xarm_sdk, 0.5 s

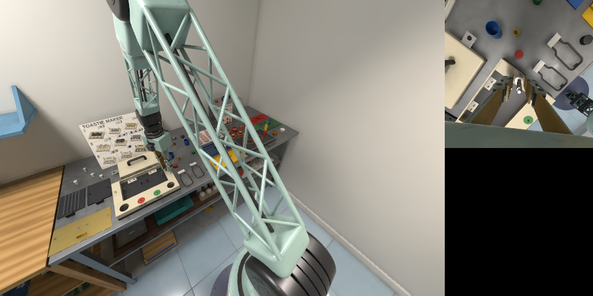R 745 85 81, 0 0 -100, -87 -50 0, 32. Base. Camera 49 161 743, 63 -44 -64, -57 -82 0
arm.set_servo_cartesian([745.1, 84.7, 81.1, -179.9, 0.0, -59.9])
arm.set_gripper_position(157)
base.move(0.0, 0.0, 0.0)

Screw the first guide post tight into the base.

arm.set_servo_cartesian([745.4, 84.5, 80.2, -179.8, -0.1, -12.8])
arm.set_gripper_position(156)
base.move(0.0, -0.1, 0.0)
